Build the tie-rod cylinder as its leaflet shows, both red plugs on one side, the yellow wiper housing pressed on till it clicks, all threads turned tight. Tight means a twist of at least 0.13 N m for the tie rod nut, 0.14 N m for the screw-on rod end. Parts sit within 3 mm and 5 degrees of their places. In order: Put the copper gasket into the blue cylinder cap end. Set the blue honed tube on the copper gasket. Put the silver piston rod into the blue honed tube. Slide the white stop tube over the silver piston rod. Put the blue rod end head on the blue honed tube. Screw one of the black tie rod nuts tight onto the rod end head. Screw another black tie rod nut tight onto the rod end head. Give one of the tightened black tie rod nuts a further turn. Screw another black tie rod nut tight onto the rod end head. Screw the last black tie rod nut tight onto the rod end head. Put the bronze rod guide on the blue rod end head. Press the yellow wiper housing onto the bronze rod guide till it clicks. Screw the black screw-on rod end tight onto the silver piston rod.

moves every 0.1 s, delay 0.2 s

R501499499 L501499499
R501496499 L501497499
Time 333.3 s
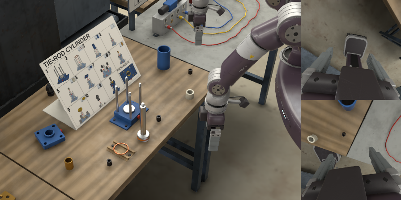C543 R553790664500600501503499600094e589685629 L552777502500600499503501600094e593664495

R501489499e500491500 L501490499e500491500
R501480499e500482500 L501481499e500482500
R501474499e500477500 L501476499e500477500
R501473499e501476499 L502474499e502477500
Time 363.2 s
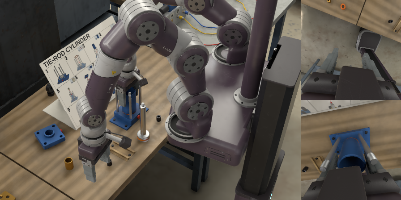C543 R480812588499600500558500582070e501688582 L466763458500600501544499590066e497644469

R502486500
R502472500499500499500
R501462500
R501457499500500500476
R504458493
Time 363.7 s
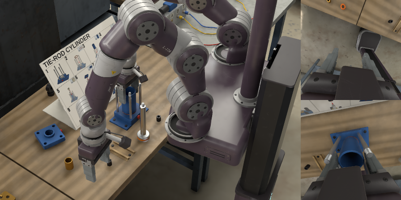C543 R480808588500600500558500582070e503683582 L466763458500600501544499590066e497644469

R510464484
R517475469
R523485456e508480471 Le501500500
R525490451
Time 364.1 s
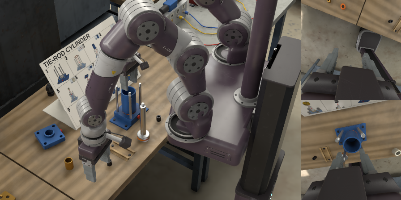C543 R482789584499600500558500582046e510669578 L466763458501600501544499590066e497644469

R525492453
R520495462
R515497474
R509499487
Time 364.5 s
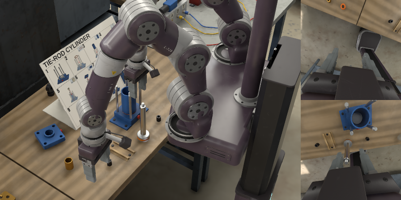C543 R491784565499600500558500582046e515661565 L466763458501600501544499590066e497645469

hold
hold
R501499500
hold
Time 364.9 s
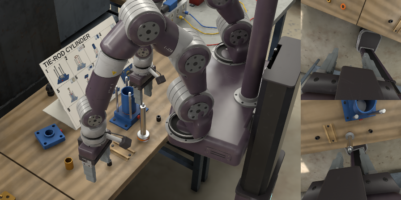C543 R495784557500600500558500582046e516660560 L466763458500600501544499590066e497645469

hold
R500509498
R500519497
R500522499
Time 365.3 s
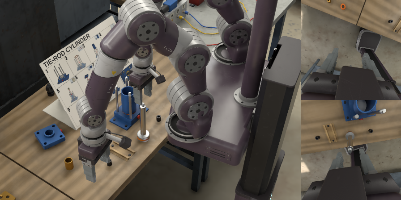C543 R495784557500600500558500582046e516660560 L466763458500600501544499590066e497645469

R501521500500500500500
R502520500
R502520500
R502519501
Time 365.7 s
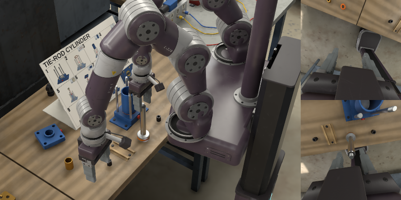C543 R494793556501600500558500582046e511668558 L466763458500600501544499590066e497645469

R501516501
R501510501
hold
hold
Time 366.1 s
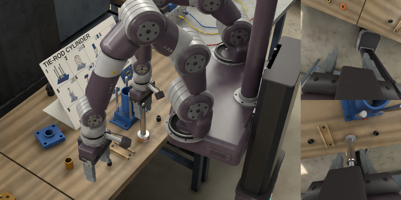C543 R494801556500600500558500582046e506675558 L466763458500600501544499590066e497645469

R501499500500500500460
R501499500500500500460
R501499501500500500469
hold
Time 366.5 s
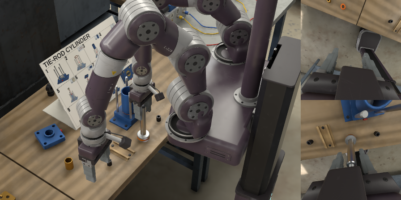C543 R494802556500600500558500582031e506676558 L466763458500600501544499590066e497645469

hold
hold
R501484502
R500468505
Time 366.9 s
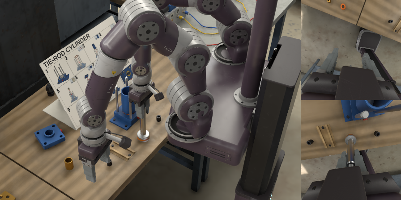C543 R494802556501600499558500582022e506676558 L466763458500600501544499590066e497645469

R497456508500500501500
R496449510
R496447511
R495449512
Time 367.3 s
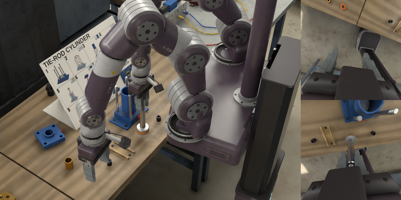C543 R494794558501600500558500582022e511667560 L465763458501600501544499590066e497645469

R494451513
R493452514
R491457521
R487464529
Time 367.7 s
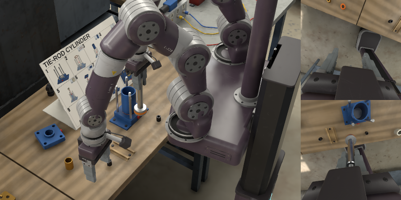C543 R492770563501600500558499582022e524652564 L466763458501600501544499590066e497645469

R483477538
R481490542
R483497538
R487498529
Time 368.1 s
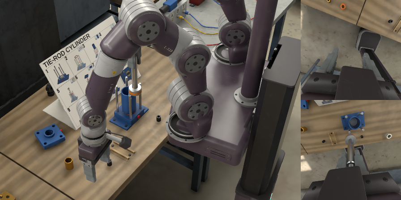C543 R486756575501600500558500582022e530646570 L466763458500600501544499590066e497645469

R494497515
R500497504
hold
hold
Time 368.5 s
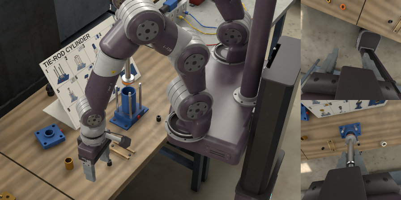C543 R480756588501600500558500582022e527649576 L465763459500600501544499590066e498645469

R500507500
R500517501
R502522501
R502521500
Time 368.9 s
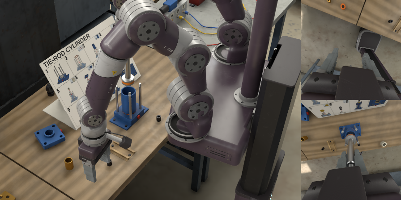C543 R480758587500600500558500582022e526650576 L466763458500600501544499590066e497645469

R503514499
R502506500
R502503500
R501502500
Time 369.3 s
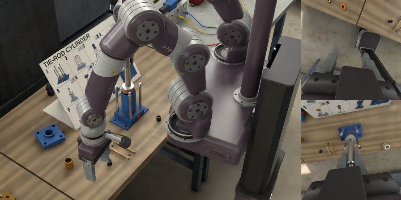C543 R480768588500600500558500582022e521655577 L466763458500600501544499590066e498645469

R501500500
hold
hold
hold
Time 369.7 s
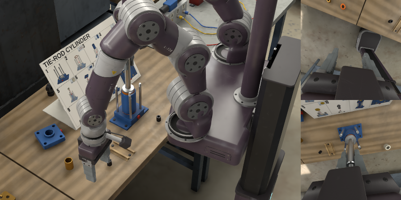C543 R480770588500600500558500582022e519656578 L466763458500600501544499590066e498645469

hold
R501507500
R501517500
R501522500
R501522501
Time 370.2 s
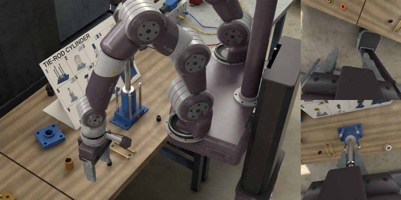C543 R480773587500600500558500582022e518657578 L466763458500600501544499590066e498645469

R501523501
R500522500
R501518500
R501512500
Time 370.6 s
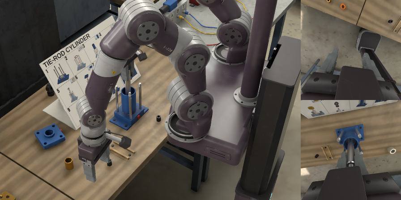C543 R480784588500600500558500582022e512665580 L466763458500600501544499590066e498645469

R501508500
R501505500
R501501500
hold
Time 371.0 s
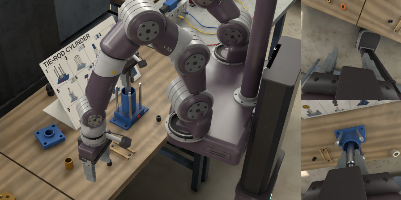C543 R480791588500600500558500582022e509670580 L466763458500600501544499590066e498645469

R501498500
hold
R501500501500500501514
hold
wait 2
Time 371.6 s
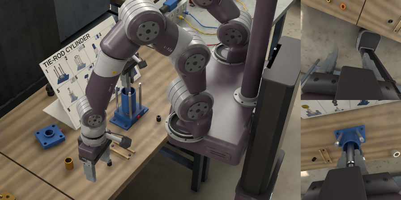C543 R480791588500600500558500582022e508671581 L466763458500600501544499590066e497645469

hold
hold
R502485500
R502469500500500500522
R505460502
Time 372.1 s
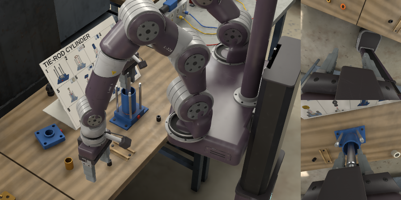C543 R480792588500600500558500582036e508671581 L466763458500600501544499590066e497645469

R511460505
R527474512499500499500
R543492519
R550512522
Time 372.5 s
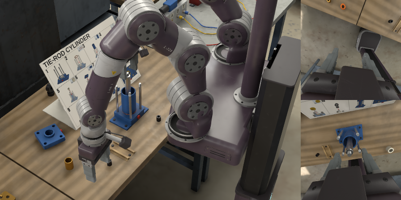C543 R482777589499600500558500582058e517660579 L466763458501600501544499590066e497645469

R551527522
R549537521
R546541520e494527536 Le501500500
R546542519e499533537 Le501501500
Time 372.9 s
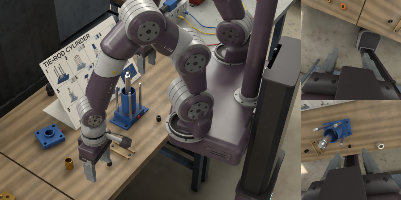C543 R498778596500600499558501582058e523658587 L466763458500600501544499590066e497645469

R546542519e510538536 Le500500500
R546543518e516541539 Le499500500
R545541517
R545541517
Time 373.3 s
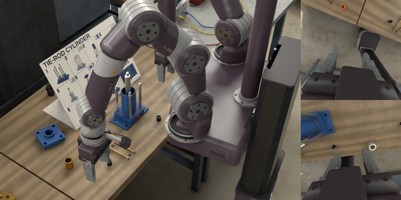C543 R520799606501600499558500582058e524672603 L466763458500600501544499590066e498645469

R542538516501500500500
R533531513
R523521509
R512510504
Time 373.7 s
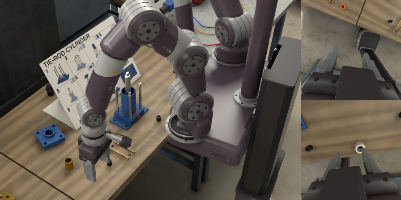C543 R536814613500600499558501582058e534690621 L466763458500600501544499590066e497645469

hold
R501500499
hold
hold
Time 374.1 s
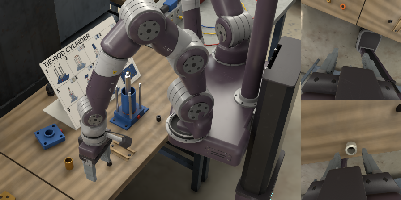C543 R544822616500600499558501582058e540696625 L466763458500600501544499590066e497645469

hold
R501507501
R500514502
R500515501
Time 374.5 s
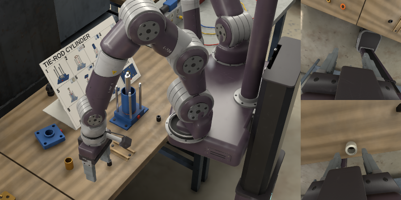C543 R544822616500600500558500582058e540696625 L466763458500600501544499590066e497645469

R501513500
R501507500
hold
hold
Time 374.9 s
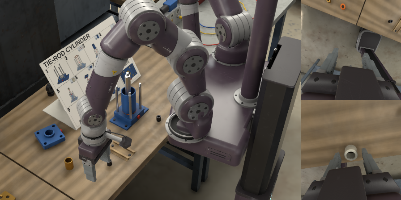C543 R544829617500600499558500582058e539703626 L466763458500600501544499590066e497645469

R501500499500500500460
R501500499500500500460
R501499500500500500460
R500499500500500500490
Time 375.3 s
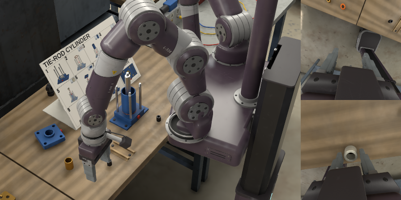C543 R544829617500600500558500582046e539703627 L466763458500600501544499590066e497645469

R500499499500500500490
R501499499500500500490
hold
hold
hold
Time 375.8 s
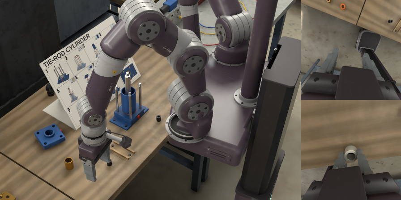C543 R544829617500600499558500582034e539703626 L466763458500600501544499590066e497645469

hold
R495486498
R487471494
R475462488
R465459483
R460457481
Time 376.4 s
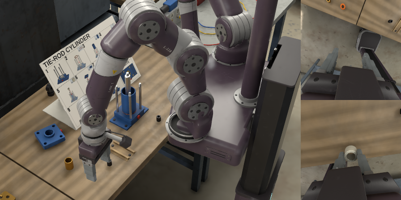C543 R541823616500600500558500582034e537697624 L466763459500600500544499590066e497645469

R459456480
R459456481
R459457482
R459457482
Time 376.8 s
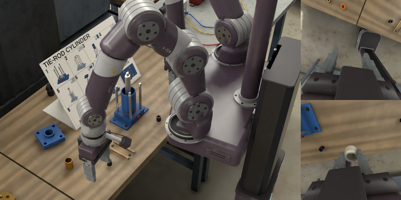C543 R527807609501600500558499582034e525678607 L466763458500600500544499590066e497645469

R460458480500500500500
R458456480
R457457480
R457461479
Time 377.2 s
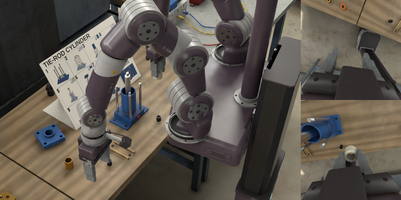C543 R507786600500600500558499582034e523662591 L466763458500600500544499590066e497645469

R457467480
R463481483
R472495487
R485501493
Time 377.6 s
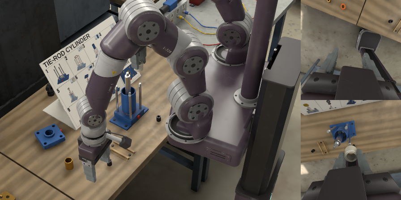C543 R491771592500600501558499582034e524654580 L466763458500600501544499590066e497645469

R496500498
hold
hold
hold
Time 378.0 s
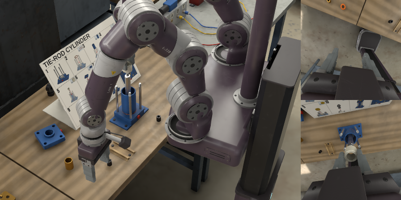C543 R480769587500600500558500582034e521656578 L466763458500600501544499590066e497645469

hold
R501510501
R501519501
R501517500
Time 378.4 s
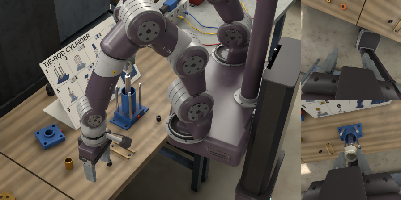C543 R481769587500600500558500582034e521656578 L466763458500600501544499590066e497645469

R501510500
R501507500
R502505500
hold
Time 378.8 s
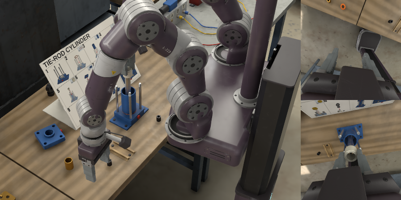C543 R480776588500600500558500582034e517660579 L466763458500600501544499590066e497645469

R502501500
hold
hold
R502509500
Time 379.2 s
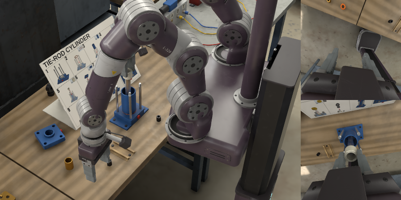C543 R480777588500600500558500582034e516661579 L466763458500600501544499590066e497645469

R502519500
R501524500
R501526501
R501526500
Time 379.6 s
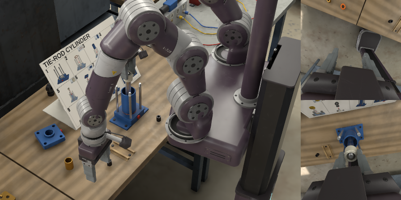C543 R481780587500600500558500582034e514664579 L466763458500600501544499590066e497645469

R501526500
R502523500
R501518500
R501509500
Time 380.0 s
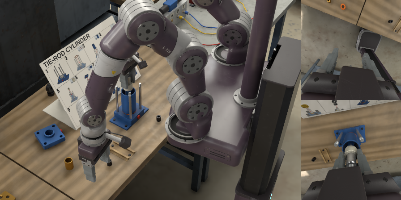C543 R480792588500600500558500582034e508673581 L466763458500600501544499590066e497645469

hold
R502499500
hold
R501500500500500500512
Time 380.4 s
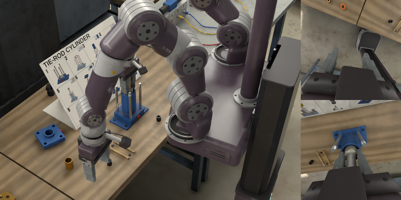C543 R480798588500600500558500582034e506677581 L466763458500600501544499590066e497645469

hold
R501499500
hold
hold
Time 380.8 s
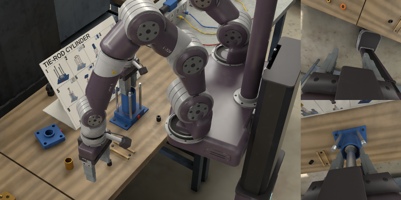C543 R480798587500600500558500582046e506677581 L466763458500600501544499590066e497645469

hold
R501484501
R501468501
R501457500
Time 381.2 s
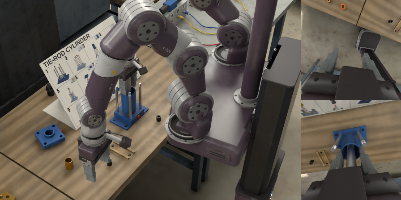C543 R480798587500600500558500582046e506677581 L466763458500600501544499590066e497645469

R503453501
R512456507500499500500
R524465514
R538477523500498499500
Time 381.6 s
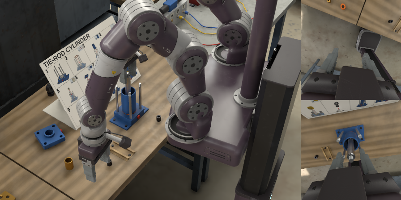C543 R480782588500600500558500582046e514664579 L466763458500600501544499590066e497645469

R550486530500497499500
R556490533500496499500
R558491533500496499500
R558491533500497499500
